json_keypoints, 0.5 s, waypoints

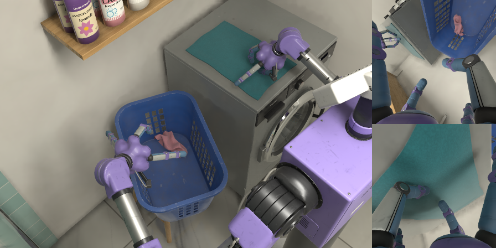R 639 -374 882, 50 4 -86, 86 7 50, 37, tips 0 -27 177, 146 0 157, 0 29 179, -146 0 157. L 581 270 999, 41 -71 -57, -29 49 -82, 59, tips 0 39 179, 144 0 160, 0 -39 179, -144 0 160. Camera -157 644 2226, 47 -35 -81, -65 -76 -5
{"right": {"points": [578.6, -378.6, 985.5, 614.1, -375.8, 867.4, 663.3, -371.8, 896.0], "thumb": [0.0, -27.3, 177.4], "index": [145.7, 0.0, 157.5], "middle": [-0.1, 29.4, 178.7], "ring": [-145.7, 0.0, 157.5]}, "left": {"points": [532.2, 354.9, 1068.0, 569.8, 289.1, 966.9, 592.6, 249.9, 1032.0], "thumb": [0.0, 39.5, 178.9], "index": [143.6, 0.0, 159.8], "middle": [0.0, -39.5, 178.7], "ring": [-143.6, 0.0, 159.8]}}

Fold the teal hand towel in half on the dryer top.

{"right": {"points": [525.0, -383.2, 984.6, 558.3, -380.5, 865.3, 611.6, -376.1, 896.2], "thumb": [0.0, -32.3, 180.8], "index": [145.8, 0.0, 157.4], "middle": [-0.1, 29.3, 178.9]}, "left": {"points": [532.3, 354.8, 1068.0, 569.9, 289.0, 966.9, 592.7, 249.9, 1031.8], "index": [146.5, 0.0, 157.0], "middle": [0.0, -39.8, 178.8], "ring": [-146.4, 0.0, 157.0]}}
